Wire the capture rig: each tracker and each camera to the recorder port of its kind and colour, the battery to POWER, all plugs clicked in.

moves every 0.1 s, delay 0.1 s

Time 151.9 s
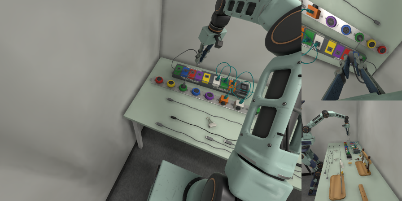C555 R568623404495599514405500467015e571537308

R481508524512514503500
R481511523513514502500
R482513522513515501500
R483515521513514501500
R484519521513514500500
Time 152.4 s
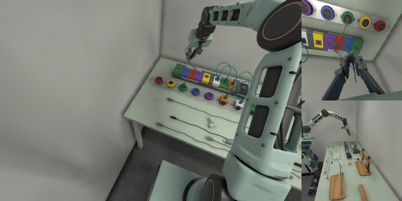C555 R558629418499592539400500498015e565534309

R486522520512515499500
R487525519512515498500
R489527518512515497500
R491529515512514496500
R493531513512514496500
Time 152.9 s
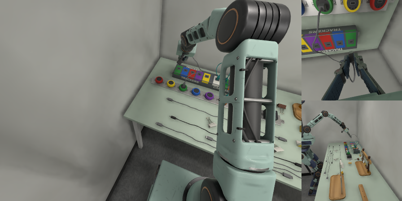C555 R551642429514581557403500525015e545536314

R495529512511513496500
R497524510508509496500
R499519508505506497500
R501513504
R501507502
